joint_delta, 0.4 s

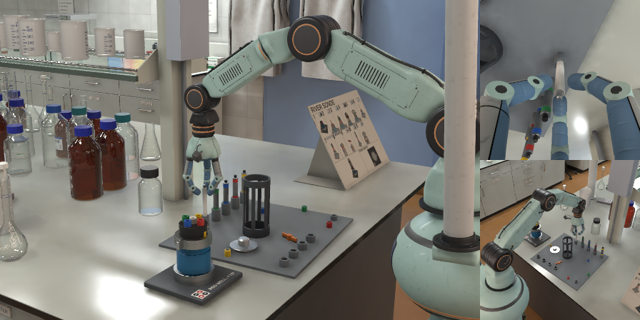R joints -3 52 67 0 56 8, 629 30 918, -1 0 -100, 100 -9 -1, 21, tips 0 -19 146, 16 9 146, -16 9 147. Torso joints 313. Base. Camera -303 1311 1446, 52 -81 -27, -84 -54 1

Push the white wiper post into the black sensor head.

R500500501500498500491t500505500i496498500m504498500 B500500500
